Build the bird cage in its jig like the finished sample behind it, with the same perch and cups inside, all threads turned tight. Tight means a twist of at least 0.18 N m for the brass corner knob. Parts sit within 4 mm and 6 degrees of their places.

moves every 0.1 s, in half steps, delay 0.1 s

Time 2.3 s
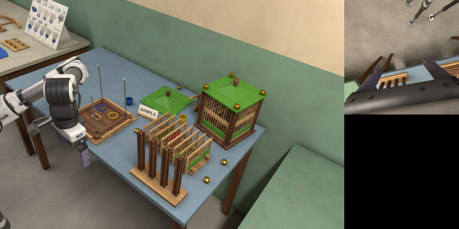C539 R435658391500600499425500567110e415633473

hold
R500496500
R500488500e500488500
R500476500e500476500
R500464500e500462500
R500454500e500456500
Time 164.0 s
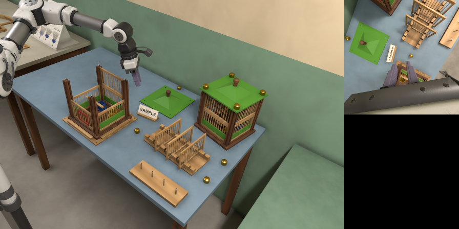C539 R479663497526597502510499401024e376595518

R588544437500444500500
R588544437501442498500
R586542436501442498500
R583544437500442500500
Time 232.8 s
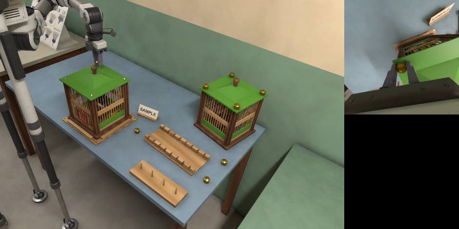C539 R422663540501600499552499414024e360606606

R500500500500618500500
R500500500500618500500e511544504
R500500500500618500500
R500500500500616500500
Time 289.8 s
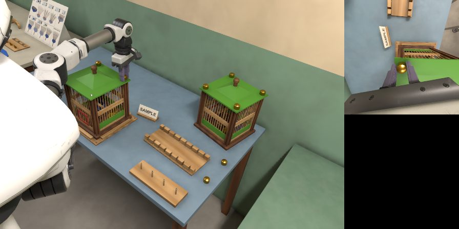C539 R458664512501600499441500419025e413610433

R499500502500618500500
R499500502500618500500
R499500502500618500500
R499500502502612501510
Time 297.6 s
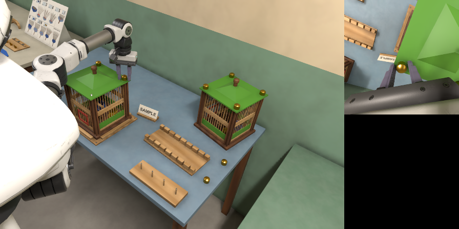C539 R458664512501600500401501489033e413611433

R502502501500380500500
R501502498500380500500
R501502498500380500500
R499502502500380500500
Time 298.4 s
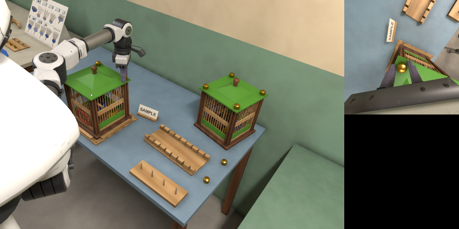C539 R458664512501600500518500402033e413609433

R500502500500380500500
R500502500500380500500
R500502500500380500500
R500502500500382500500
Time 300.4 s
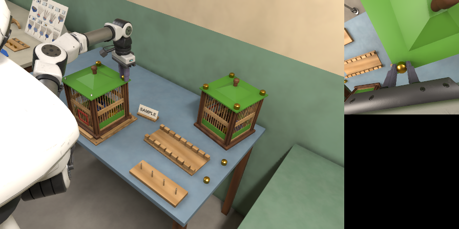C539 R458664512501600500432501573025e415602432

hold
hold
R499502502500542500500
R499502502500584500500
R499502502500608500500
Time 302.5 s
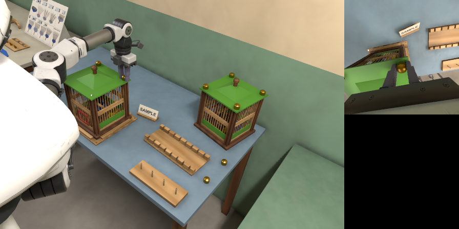C539 R458664512501600500572499430025e413608433

R499504502500564500500
R499504502500564500500
R499504502500564500500
R499504502500562500500
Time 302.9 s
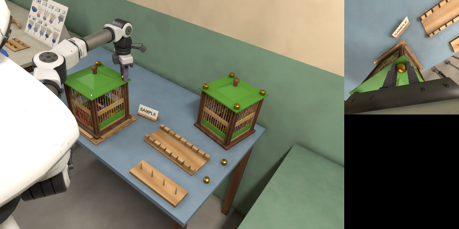C539 R458664512501600499537499407025e413609433

R499504502500562500500
R499504502500564500500
R499504502500560500500
R499504502498540499500
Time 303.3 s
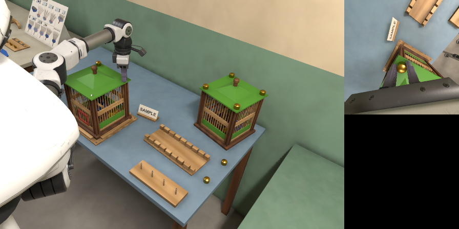C539 R458664512501600500497500400025e413609433

hold
R499504502500506500500
R499504502500504500500
hold
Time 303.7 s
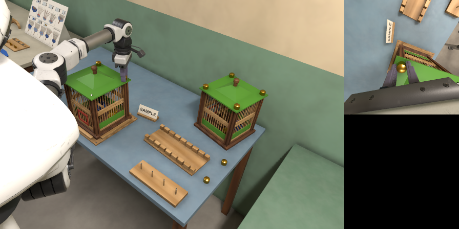C539 R458664512501600499490499401024e413610433

hold
R499504502500526500500
R499504502500548500500
R499504502498562499500
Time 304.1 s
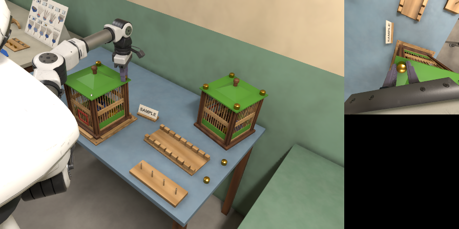C539 R458664512501600500475500403024e413610433

R500504500498564499500
R500504500500566500500
R500504500500566500500
R500504500498564499500
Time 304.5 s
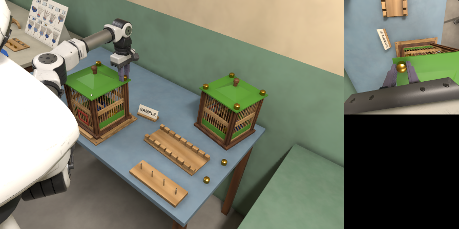C539 R457664512501600500438500421025e413610433

R500504500498564499500
R500504500498566499500
R501504498500562500500
R501504498500542500500
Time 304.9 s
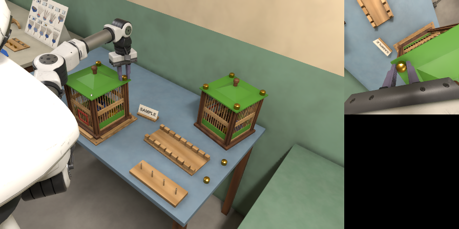C539 R458664512501600499412500453025e413611433

hold
hold
hold
R500504500498518499500
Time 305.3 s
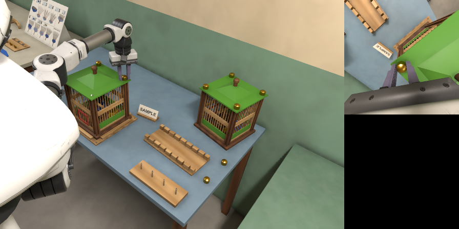C539 R458664512501600500409501459025e413611433

R500504500498536499500
R500504500500546500500
R500504500500544500500
R500504500500530500500
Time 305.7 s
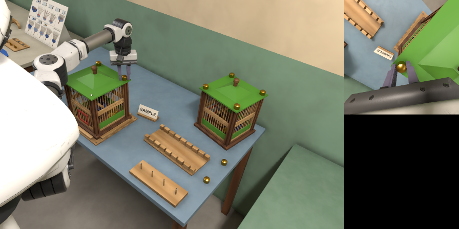C539 R458664512501600500402501482025e413611433

hold
hold
R500500500500500500500
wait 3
R500500500500500500515
hold
hold
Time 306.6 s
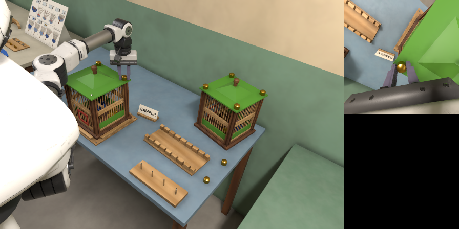C539 R458664512501600500401501487024e413611433

hold
hold
hold
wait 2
R500502500500458500500
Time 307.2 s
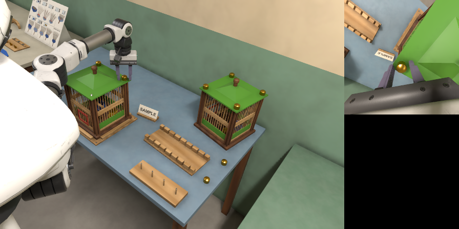C539 R458664512501600500401501487039e413611433

R500504500499412502461
R498504499497384501500
R498504499498388499500
R497504501500426500500
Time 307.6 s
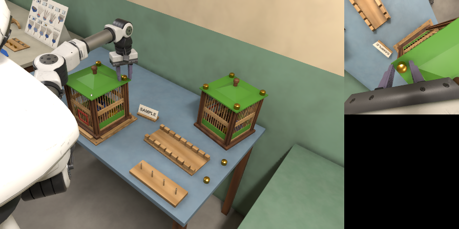C539 R458664512501600499424500436029e414610433

R499504502500468500500
hold
hold
R499504502500522500500
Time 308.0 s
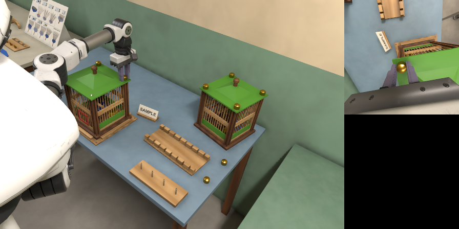C539 R458664512501600499440500420024e413610433

R499504502500544500500
R499504502500558500500
R500504500500560500500
R500504500500562500500
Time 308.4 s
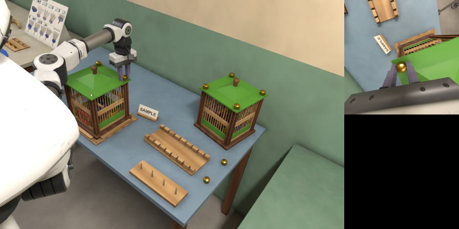C539 R457664512501600499421500438025e413611433

R501504498500558500500
R501504498500540500500
hold
R500504500
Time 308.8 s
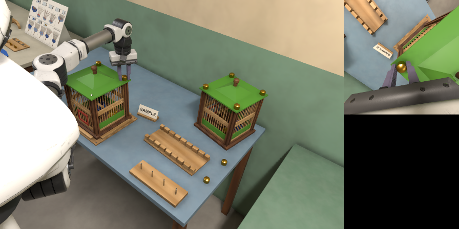C539 R458664512501600500406501466025e413611433

hold
hold
R500504500498520499500
R500504500498534499500
R500504500500530500500
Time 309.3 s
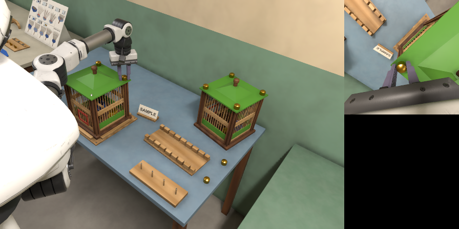C539 R458664512501600499404501473025e414611433

hold
hold
R499504502500520500500
R499504502500534500500
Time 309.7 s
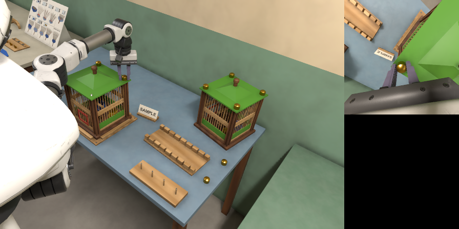C539 R458664512501600499402501482025e413611433

R500504500498530499500
hold
hold
hold
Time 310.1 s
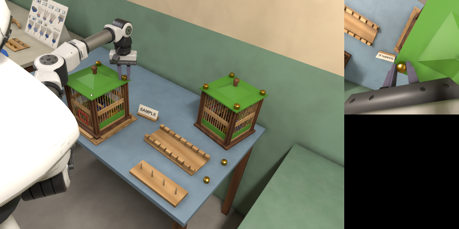C539 R458664512501600499400501497024e414611433

R500500500500500500500
hold
hold
hold
R500500500500500500515
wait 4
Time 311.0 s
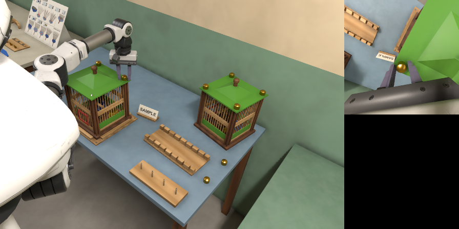C539 R458664512501600499400501497039e414611433

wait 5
R500500500500502500500
hold
hold
R501474498
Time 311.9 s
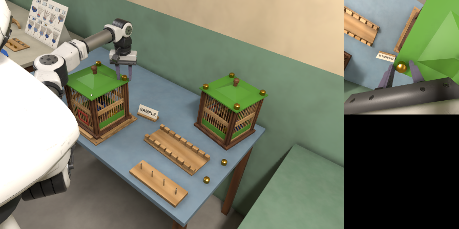C539 R458664512501600499400501498039e414611433

R504448495
R526438476500494500500
R548456452500488500500
R567492435500478500500
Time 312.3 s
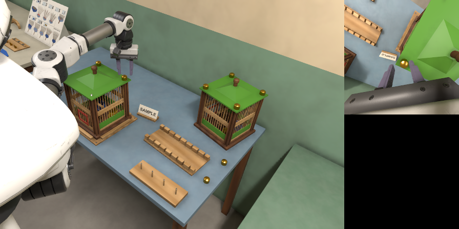C539 R462654507501600499400501494039e413606432

R574528427500468500500
R580550423498462499500
R580554423498458499500
R580554423500456500500
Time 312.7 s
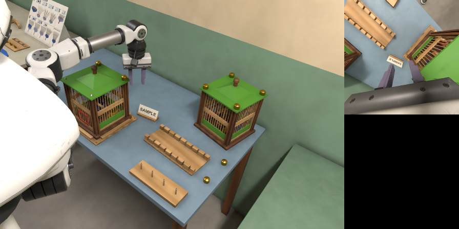C539 R477661492501600499405500470039e410608432

R577554424500456500500
R577554424500458500500
R577552424498456499500
R578554422500456500500
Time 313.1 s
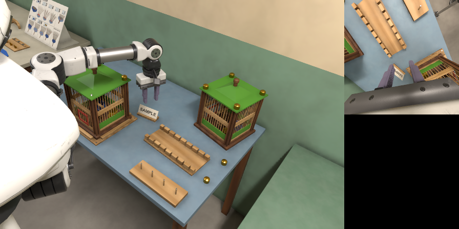C539 R493672477500600499418500443039e414610433

R577554424500456500500
R579552425501456498500
R579552425501456498500
R578552422500456500500
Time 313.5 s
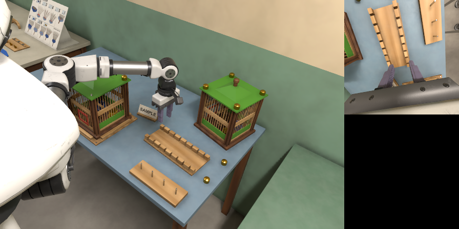C539 R508682462501600500439500421039e422614435

R578554422500458500500
R577552424500456500500
R577552424500456500500
R577552424500456500500
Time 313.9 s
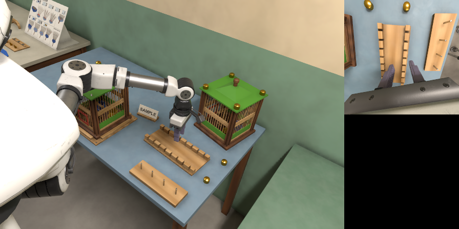C539 R524693446500600499465499406039e435618437

R579554425501458498500
R577554424501458498500
R577552424500462500500
R571548428500472500500
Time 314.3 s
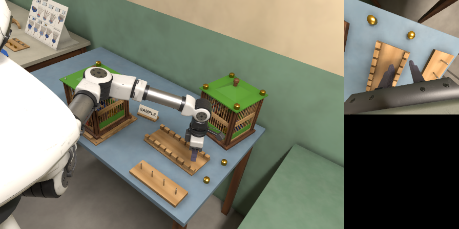C539 R539704431500600500492500400039e451624436

R563542438500482500500
R549532454501490498500
R533522468
R517512483
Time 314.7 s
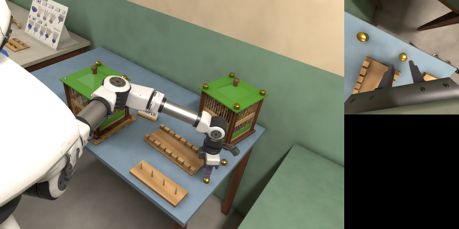C539 R549711421500600500501500400039e463628433

hold
hold
hold
R497514503
R496532505498500499500
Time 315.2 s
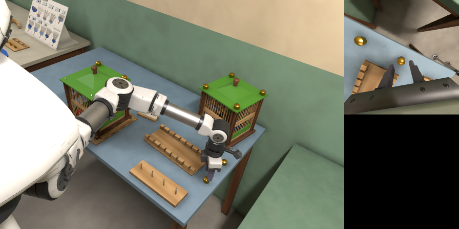C539 R550711420500600500501500400039e463629432

R496544505
R499542502
R500534500
R500526500
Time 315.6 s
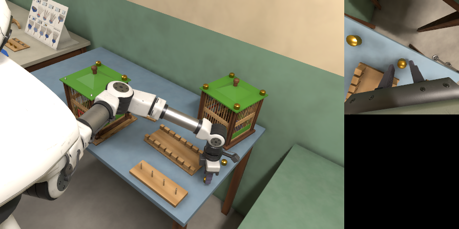C539 R550719420500600499501499400039e464633432

R500514500
hold
hold
R500500500500500500461
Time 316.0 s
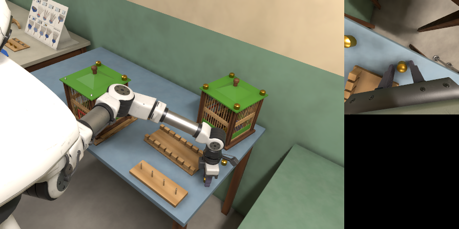C539 R550722420500600499501499400039e464634432

hold
hold
hold
hold
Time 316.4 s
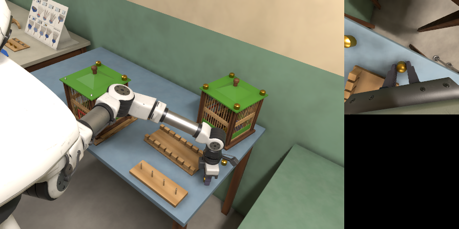C539 R550722420500600499501499400025e464634432

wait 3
R500472500
R495444502500498500500
R475420514500494500500
R452420527500488500500
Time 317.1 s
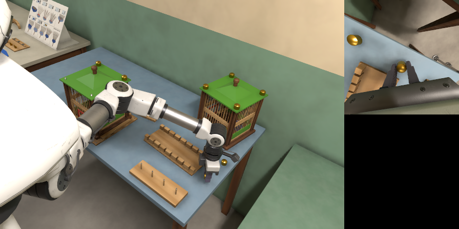C539 R548713421501600499502499400025e461629433

R430428540500478500500
R415440545499466502500e411468516
R407448549497452501500
R407450549498440499500
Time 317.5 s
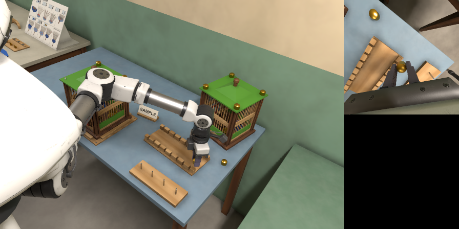C539 R532700430501600499524499403025e444622437

R408452551500432500500
R409452550499430502500
R409452550499430502500
R409450550500428500500
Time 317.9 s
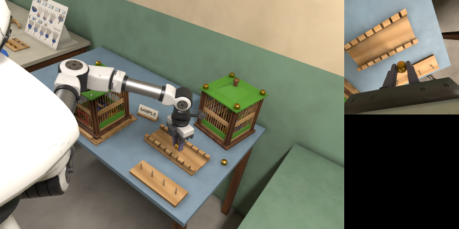C539 R514690440501600499566498425025e424615436

R409452550500428500500
R409452550499428502500
R409452550499430502500
R409452550499428502500
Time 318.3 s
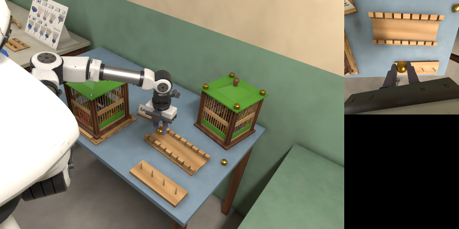C539 R496681450501600499594499466025e408608431

R410452548500428500500
R409450550500428500500
R409452550500430500500
R409452550500430500500
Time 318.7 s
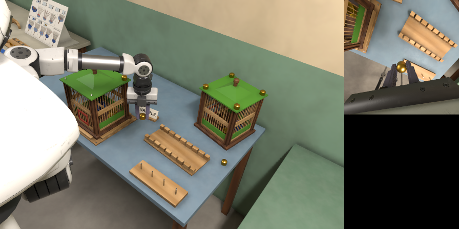C539 R478671460502600500599498515025e395601424

R409452550499428502500
R409450550499428502500e459474466
R411450550500428500500
R409452550500430500500
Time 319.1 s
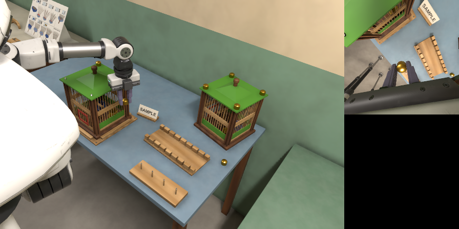C539 R460661470501600500580499560025e386595417

R409452550500430500500e473490475
R409452550499428502500e473504480
R409454550500428500500e480500484
R409452550501428503500e489484483
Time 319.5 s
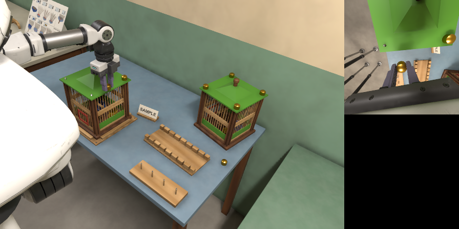C539 R442652480501600500541500591025e381594412

R409450550502428501500e497476486
R411452550500428500500
R408452551500430500500
R408454551499430502500
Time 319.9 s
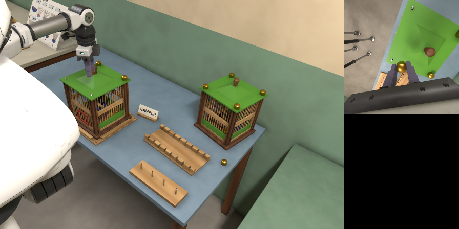C539 R424642490501600500492500600025e381590410

R407460551501430503500
R404472552502432501500
R406498553502442501500
R410526548500452500500
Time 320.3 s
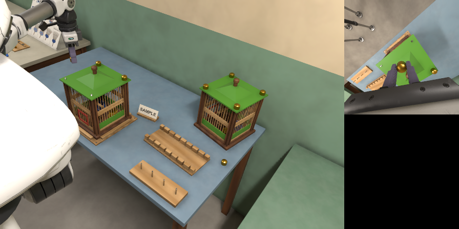C539 R405636500501600501449500586025e384589412

R436556536499468502500
R459570523499480502500
R483566511500490500500
R492548504
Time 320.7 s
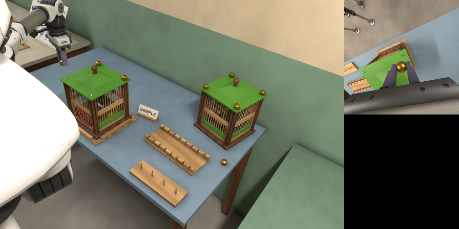C539 R395648506501600500435501576025e385597416

R498526499502500501500
hold
hold
hold
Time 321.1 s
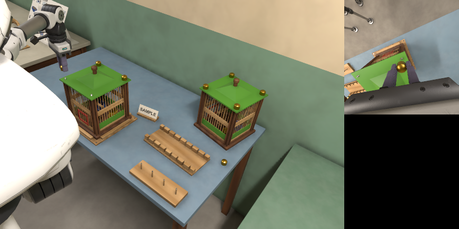C539 R395652506500600501435500576025e384598416

hold
R500516500
R500534500
R498544499
R498538499
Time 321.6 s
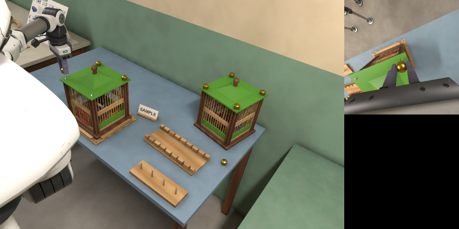C539 R395657506500600501435500576025e383600416

R498528499
R500520500
R500514500
R500512500
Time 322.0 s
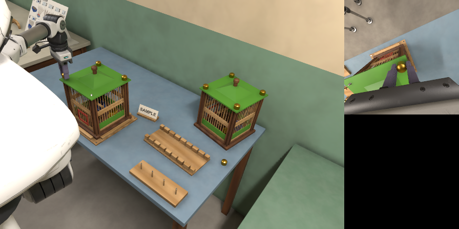C539 R395662506500600501435500576025e382602416

hold
hold
hold
R500500500500544500500
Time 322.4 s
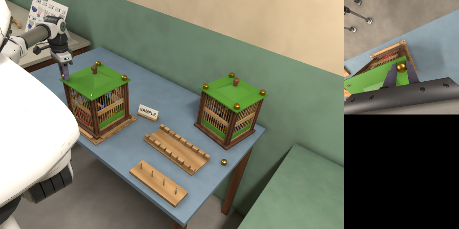C539 R394662506500600500435500576025e382602416

R500500500500590500500
R500500500500616500500
R500500500499618502500
R500500500499618502500
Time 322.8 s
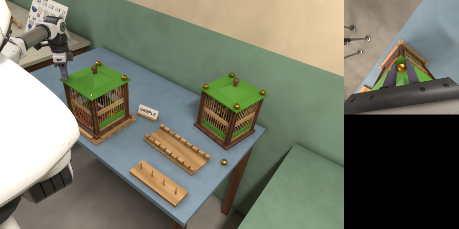C539 R394662506500600501497499600025e381604416

R500500500499618502500
R500500500498618499500
R500500500497618501500
R502500501499618502500
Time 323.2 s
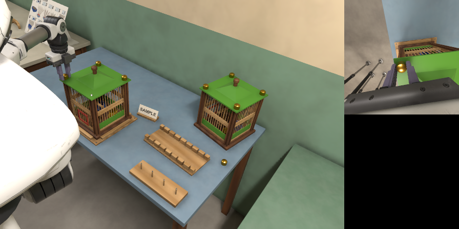C539 R394662506500600500571500571025e381606416

R502500501499618502500
R501500503500618500500
R499500502498618499500
R500500500499618502500
